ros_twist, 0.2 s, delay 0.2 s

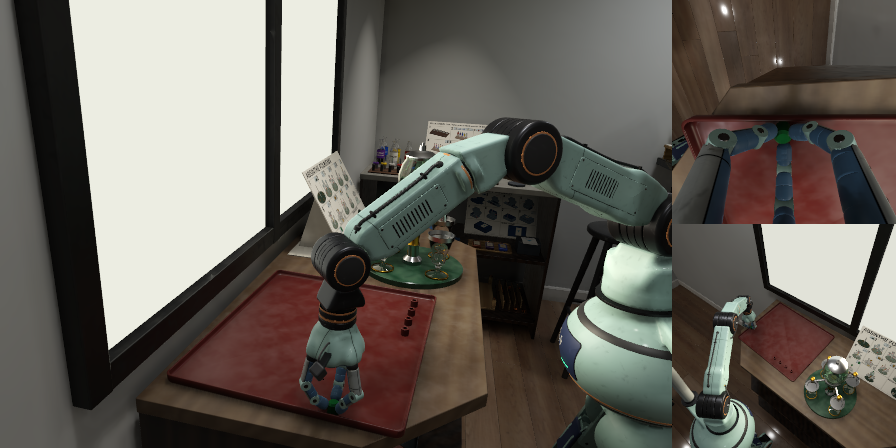R 520 386 31, 0 0 -100, 85 -52 0, 16, tips 0 -17 145, 13 8 144, -13 8 144. Base. Camera 352 1048 562, 25 -92 -31, -96 -27 4

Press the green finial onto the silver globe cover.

twist: {linear: {x: -0.002, y: -0.033, z: -0.003}, angular: {x: 0.00, y: 0.00, z: 0.00}}
gripper: {position: 0.001}
thumb: {thumb_x: 0.000, thumb_y: 0.000, thumb_z: 0.000}
index: {index_x: 0.000, index_y: 0.000, index_z: 0.000}
middle: {middle_x: 0.000, middle_y: 0.000, middle_z: 0.000}
cmd_vel: {linear: {x: 0.000, y: 0.000}, angular: {z: 0.00}}
